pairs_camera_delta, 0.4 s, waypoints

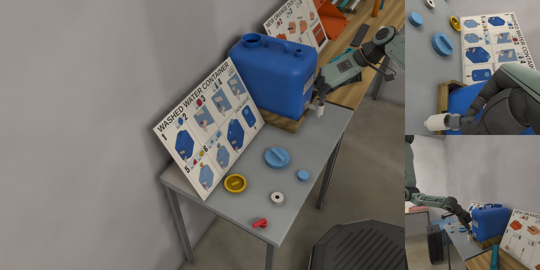R 441 -154 1194, -9 37 93, -94 27 -20, 0, tips 19 42 148, 22 67 150, 8 54 76, -13 51 67. Camera 935, -10 -69 -71

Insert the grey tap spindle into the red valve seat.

position x=-1 y=+7 z=+4 rotation rx=+0.6 ry=-1.6 rz=+1.4 thumb thumb_x=+2 thumb_y=+15 thumb_z=-5 index index_x=+3 index_y=-16 index_z=-6 middle middle_x=+0 middle_y=+0 middle_z=+0 ring ring_x=+0 ring_y=+0 ring_z=+0
